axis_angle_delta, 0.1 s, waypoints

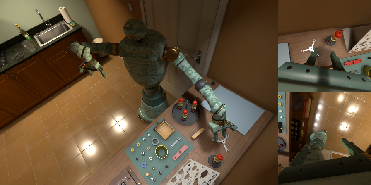R 365 -240 1280, 0 0 -100, 0 -100 0, 110. L 505 632 1055, 37 27 -89, 61 -79 1, 42. Base. Camera 879 422 1980, -49 -34 -80, -34 92 -19

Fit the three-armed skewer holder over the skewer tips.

right position: -0.1 0.0 0.1; rotation: -0.13 -0.99 0.09 0.2
left position: 0.3 1.1 -3.3; rotation: 0.12 -0.14 0.98 3.6
base: 0.1 0.0 -0.1
